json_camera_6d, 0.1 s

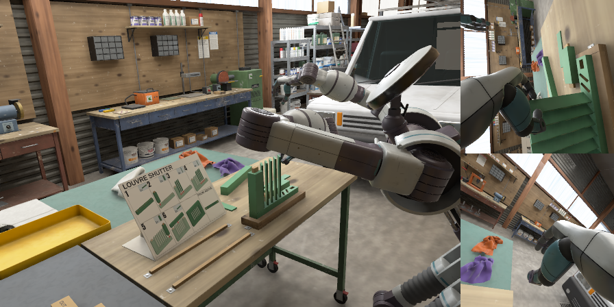R 275 -314 1909, -21 72 67, -50 -66 56, 57, tips 22 19 153, 29 96 155, 6 97 155. L 216 30 1489, -76 64 14, 8 30 -95, 18, tips 24 -31 134, 25 -83 136, 9 -56 79. Base. Camera 708, -6 -95 -30
{"right": {"position": [0.275, -0.314, 1.909], "rotation": [-0.843, 0.216, -0.493, -0.497, -0.663, 0.559], "gripper": 0.057, "thumb": [0.022, 0.019, 0.153], "index": [0.029, 0.096, 0.155], "middle": [0.006, 0.097, 0.155]}, "left": {"position": [0.216, 0.030, 1.489], "rotation": [0.647, 0.710, 0.276, 0.078, 0.299, -0.951], "gripper": 0.018, "thumb": [0.024, -0.031, 0.134], "index": [0.025, -0.083, 0.136], "middle": [0.009, -0.056, 0.079]}, "base": [0.000, 0.000, 0.000]}

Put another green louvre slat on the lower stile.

{"right": {"position": [0.275, -0.314, 1.909], "rotation": [-0.843, 0.216, -0.494, -0.497, -0.663, 0.559], "gripper": 0.057, "thumb": [0.022, 0.019, 0.153], "index": [0.029, 0.096, 0.155], "middle": [0.006, 0.096, 0.155]}, "left": {"position": [0.217, 0.033, 1.490], "rotation": [0.648, 0.710, 0.276, 0.079, 0.298, -0.951], "gripper": 0.003, "thumb": [0.024, -0.037, 0.131], "index": [0.027, -0.075, 0.133], "middle": [0.009, -0.056, 0.079]}, "base": [0.000, 0.000, 0.000]}
